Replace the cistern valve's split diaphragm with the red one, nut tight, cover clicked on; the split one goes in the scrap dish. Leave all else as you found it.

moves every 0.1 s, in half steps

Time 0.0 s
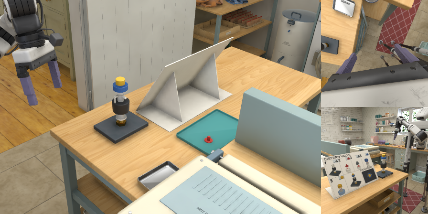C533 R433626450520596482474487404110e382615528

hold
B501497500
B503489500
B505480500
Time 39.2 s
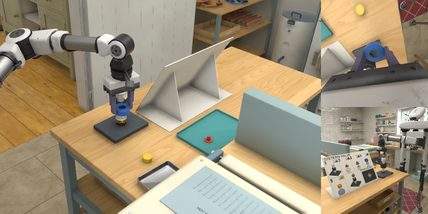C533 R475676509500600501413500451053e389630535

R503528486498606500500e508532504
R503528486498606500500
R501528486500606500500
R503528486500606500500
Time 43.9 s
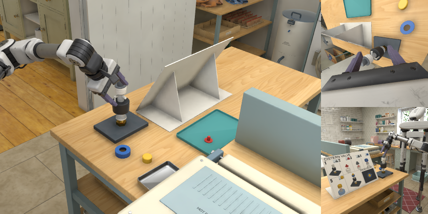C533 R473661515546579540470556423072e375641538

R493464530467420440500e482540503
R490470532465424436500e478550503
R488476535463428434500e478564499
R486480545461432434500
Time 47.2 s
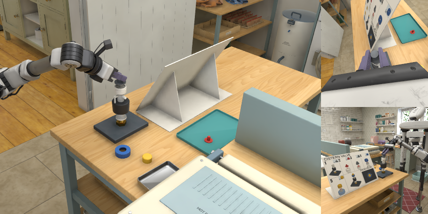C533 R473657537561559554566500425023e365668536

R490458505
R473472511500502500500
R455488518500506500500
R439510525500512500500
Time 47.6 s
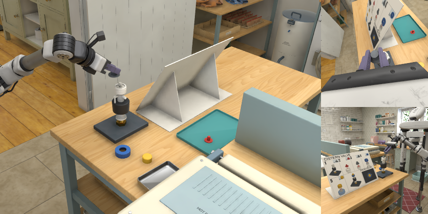C533 R466652540562559552564501423023e360666536

R433532527498516500500
R445562519498520500500
R461584514500522500500
R469594510500522500500
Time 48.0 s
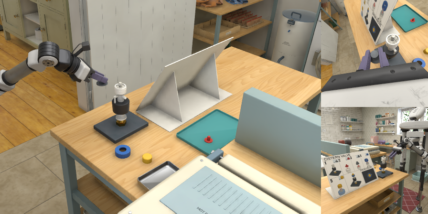C533 R455666544569559542552500415023e342681528

R470596508500524500500
R470596508500524500500
R470596508498520500500
R472594509498514500500
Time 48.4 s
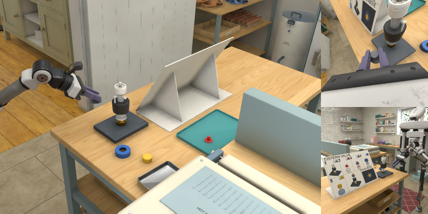C533 R448687546575559531538500407023e330698512

R476590509500508500500e477560431
R486580505
R494568502
R498550502
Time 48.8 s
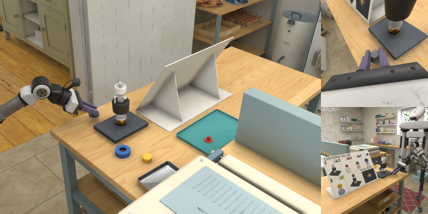C533 R446703547576558529536500407023e327709499

R498534500
R500522500
R500516500
R500508500
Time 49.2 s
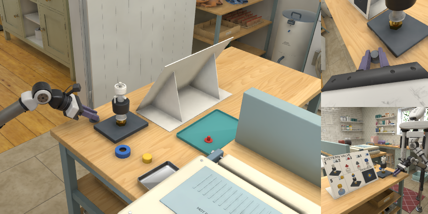C533 R446708547576559529536500407023e327712496

hold
R500502500
hold
R500502500500500500521
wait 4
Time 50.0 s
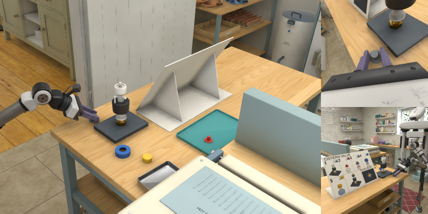C533 R446708547576559529536501407039e326712496

hold
hold
hold
R500476500
R502448498
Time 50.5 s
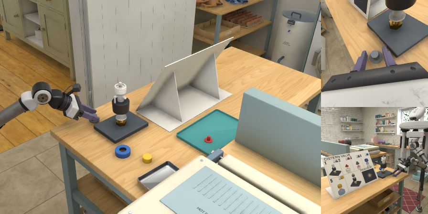C533 R445706547576559529536500407044e327711497

R506422494
R512406491500498500500
R519398487500492500500
R521396485500484500500
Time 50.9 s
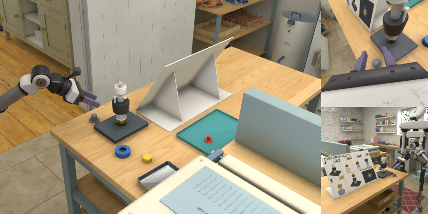C533 R448687545575559531538500408044e330701510

R521396487500476500500
R523394485500474500500
R529398479500474500500
R537408474502474498500
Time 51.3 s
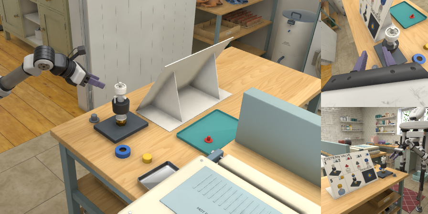C533 R453665541568559544554500416044e341684526

R550434464502476498500
R558464457500480500500
R550488460500488500500
R535500472
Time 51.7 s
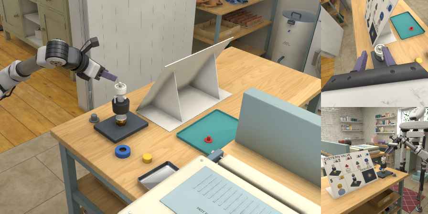C533 R464655533561559553565500424044e360670536

R519502487500498500500
hold
hold
hold
hold
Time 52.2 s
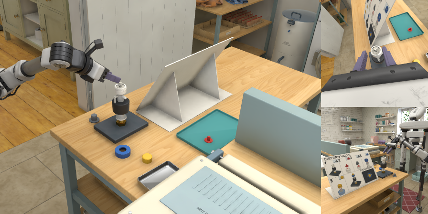C533 R466655531561559554566500425044e363668536

hold
hold
R510512506500500500490
R519524515
R525530519
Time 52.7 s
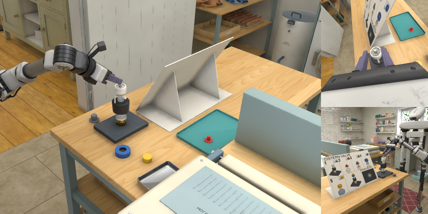C533 R469659534561559554566500425034e363670536

R523528519
R517522515
R511514511
hold
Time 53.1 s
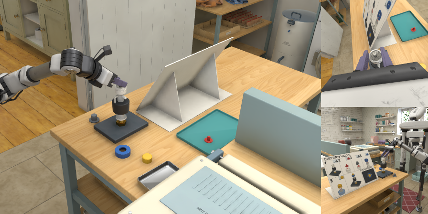C533 R473663537561559554566500425034e364672535

hold
R500500500
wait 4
R500500500500500500466
hold
hold
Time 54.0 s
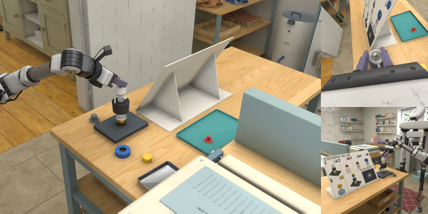C533 R473663537561559554566500425030e364673535

hold
hold
hold
hold
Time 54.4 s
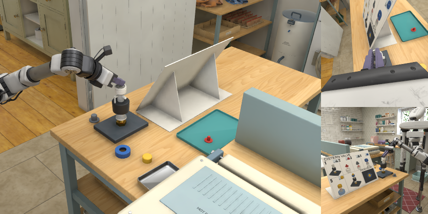C533 R473663537561559554566500425006e364673535

hold
hold
Re484468507
Re469438512
Re465424512
